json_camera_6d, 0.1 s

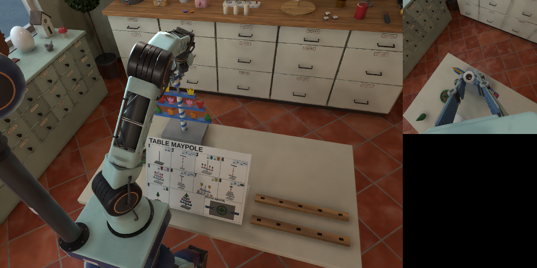R -111 -250 1232, -17 27 95, 87 -40 27, 25. Base. Camera 1065, -8 -69 -72
{"arm": {"position": [-0.111, -0.250, 1.232], "rotation": [-0.457, -0.873, 0.172, 0.874, -0.404, 0.269], "gripper": 0.025}, "base": [0.000, 0.000, 0.000]}

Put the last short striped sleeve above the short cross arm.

{"arm": {"position": [-0.108, -0.229, 1.254], "rotation": [-0.456, -0.873, 0.172, 0.875, -0.405, 0.265], "gripper": 0.000}, "base": [0.000, 0.000, 0.000]}
